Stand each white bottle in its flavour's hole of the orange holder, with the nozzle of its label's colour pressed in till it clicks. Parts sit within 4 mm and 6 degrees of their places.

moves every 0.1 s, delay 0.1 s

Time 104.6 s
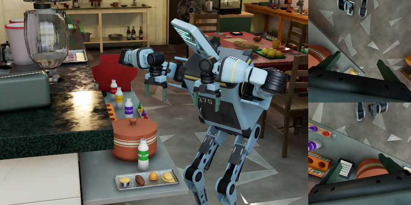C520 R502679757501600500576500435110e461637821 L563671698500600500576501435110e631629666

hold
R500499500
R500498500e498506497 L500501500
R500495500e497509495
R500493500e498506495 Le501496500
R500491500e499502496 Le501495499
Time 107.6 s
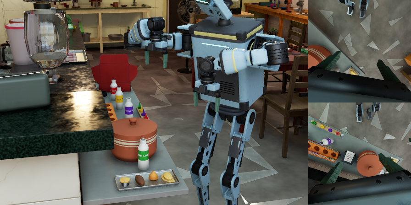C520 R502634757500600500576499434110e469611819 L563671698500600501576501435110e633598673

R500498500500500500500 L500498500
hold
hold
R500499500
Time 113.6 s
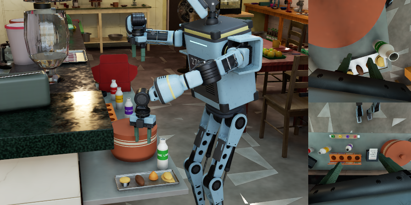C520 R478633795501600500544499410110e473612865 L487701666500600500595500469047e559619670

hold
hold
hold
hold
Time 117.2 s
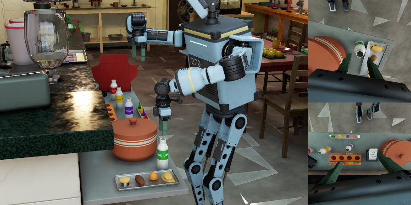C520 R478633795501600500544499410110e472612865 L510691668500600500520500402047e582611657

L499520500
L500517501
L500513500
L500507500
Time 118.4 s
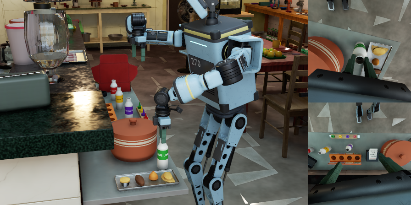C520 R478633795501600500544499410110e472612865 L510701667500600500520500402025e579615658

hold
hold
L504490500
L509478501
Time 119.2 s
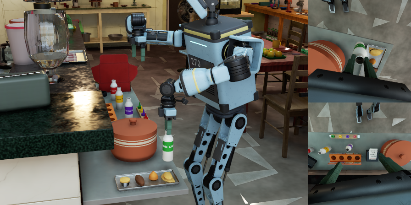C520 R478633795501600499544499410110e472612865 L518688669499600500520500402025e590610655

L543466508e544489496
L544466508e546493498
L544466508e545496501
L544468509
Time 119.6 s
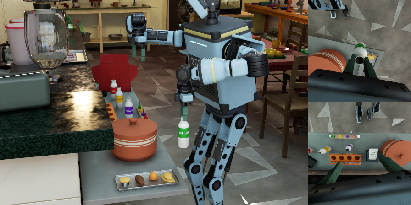C520 R478633795501600499544499410110e472612865 L536673673499600500520500402025e609606653

L544467509
L542472508500500499500
L534478506
L524485504
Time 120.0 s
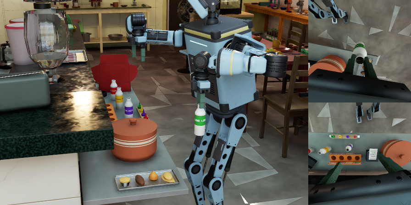C520 R478634795501600500544499410110e473612865 L555660677499600500520500402025e628608655

L512492502
L504497501
hold
hold
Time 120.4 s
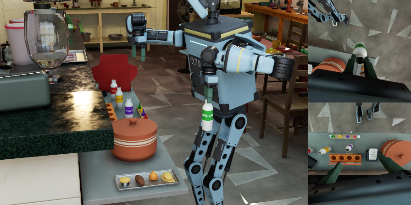C520 R478633795501600500544499410110e473612865 L562656678500600500520500402025e634610657

hold
B500498498
B500495494
L499500501 B500492490
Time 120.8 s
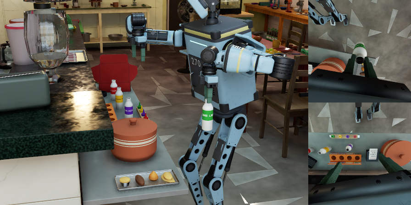C520 R478633796501600500543499410110e473612865 L561656678500600500520500402025e634610657

B501489486
B501485481
B501482477
B501479474
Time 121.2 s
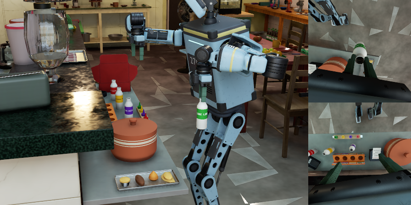C520 R476633804501600500540499408110e473612874 L554656683500600500516500401025e626609659

B501476470
B501473467
B501471464
B501469461
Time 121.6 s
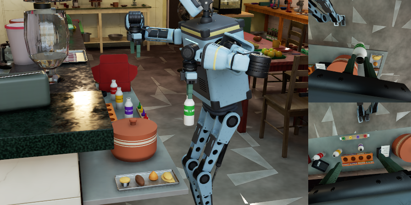C520 R472633823501600499531499405110e476612893 L540656696500600500507500400025e609609665

B501468458
B501466457
B501464455
B501463453
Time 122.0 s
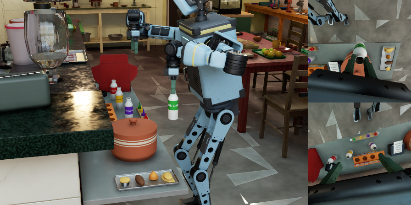C520 R471633850501600499519499402110e483612918 L521656715500600500494500400025e586609676

B501461451
B501461451
B501461451
B501461451
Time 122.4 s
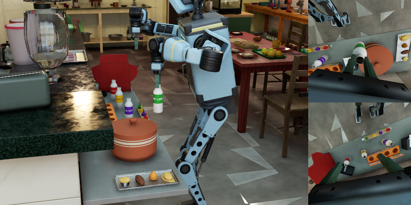C520 R472634881501600499505499400110e495612947 L503656740500600500480500402025e562609692

B501461452
B501462452
B501463452
B501464454
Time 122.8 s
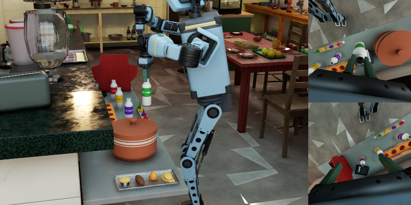C520 R479633912500600499490499401110e511612974 L489656769500600500466500406025e539609712

B501465457
B501467459
B501469461
B501471464
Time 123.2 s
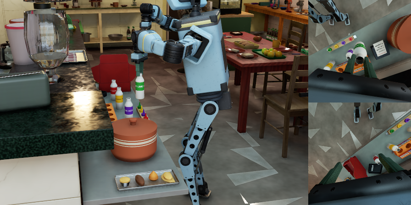C520 R489634939500600499477499403110e529612996 L479656796500600500454500411025e522609733

B501474467
B501476470
B501479473
B501482477
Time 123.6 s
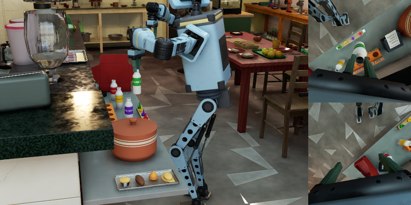C520 R499634959500600499467499406110e545612999 L475656817500600500445500417025e511609750

B501486482
B501489486
B501492490
B500495494
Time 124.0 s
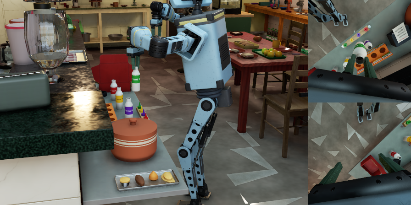C520 R506634970500600499461499408110e554612999 L473656830500600500440500420025e505609761

hold
hold
hold
hold
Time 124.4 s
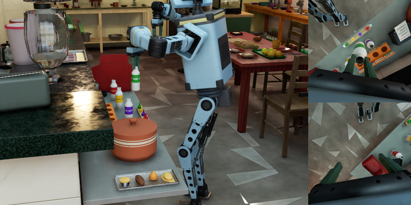C520 R507633972500600499460499408110e556612999 L473656832500600500439500421025e504609763

hold
hold
hold
hold
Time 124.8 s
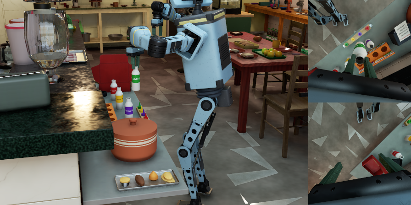C520 R507634972500600499460499408110e556612999 L473656832500600500439500421025e504609763

L495493495500498500500
L489486489500496500500
L480487480500491500500
L472493472500486500500
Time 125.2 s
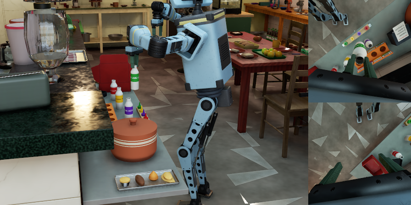C520 R507633972500600499460499408110e556612999 L471653829500600500441500419025e505610762

L470499469500483500500
L471503470500482500500
L473507472499482501500
L474512473499482501500
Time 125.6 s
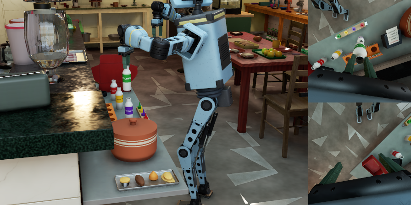C520 R507633971500600499460499408110e556612999 L459652817501600501462501408025e508611761

L476517475500482500500
L478521476500482500500
L480525478500482501500
L481528479500482501500
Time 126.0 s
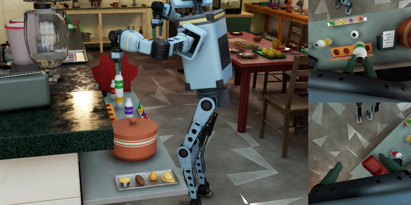C520 R507633972500600499460499408110e556612999 L448659806501600500488500401025e508612760

L481532479500483500500
L481535480499484500500
L484534483499489501500
L489529488500494501500
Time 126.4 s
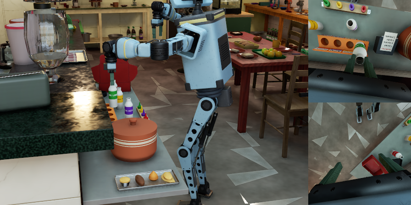C520 R507633972500600499460499408110e556612999 L440672796501600500515500401025e507613761

L495519493
L499512497
L500508500
L500507501
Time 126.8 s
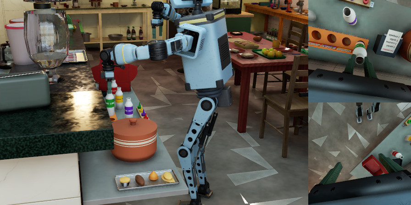C520 R507633972500600499460499408110e556612999 L437682793500600500520500402025e505614762

hold
L500501500
hold
hold
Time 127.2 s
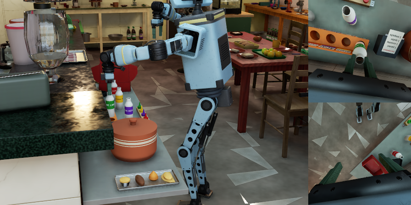C520 R507633972500600499460499408110e556612999 L437684793500600500520500402025e505614762

hold
hold
hold
L500503499
